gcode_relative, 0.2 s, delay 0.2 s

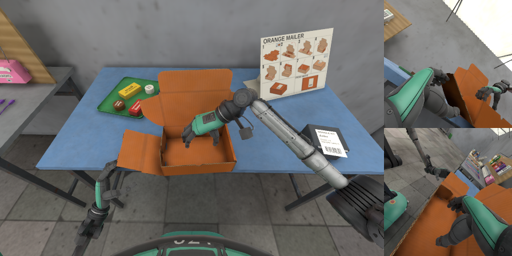R 416 -33 104, 0 4 -100, -6 100 4, 83, tips 15 -2 125, 21 96 125, 4 95 125, -13 96 122, -28 97 106. L 333 232 37, 48 -85 19, -63 -49 -60, 74, tips 15 -2 125, 21 -91 126, 4 -90 125, -12 -91 122, -28 -91 109. Base. Head 0 48. Camera 100 -1 577, 63 0 -77, 0 -100 0

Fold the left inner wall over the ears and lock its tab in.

T1 G91 G1 X0.1 Y-1.3 Z-32.8 A0.0 B0.0 C0.0 S74.1
T1 M100 (thumb) 0.0 2.2 -0.1
T1 M100 (index) 0.0 -3.9 0.0
T1 M100 (middle) 0.0 -2.5 -0.2
T1 M100 (little) 0.1 -0.6 -0.2
T2 G91 G1 X0.0 Y0.0 Z0.0 A0.0 B0.0 C0.0 S63.6
T2 M100 (thumb) 0.0 0.4 0.0
T2 M100 (index) 0.0 1.3 0.0
T2 M100 (middle) 0.0 0.9 0.0
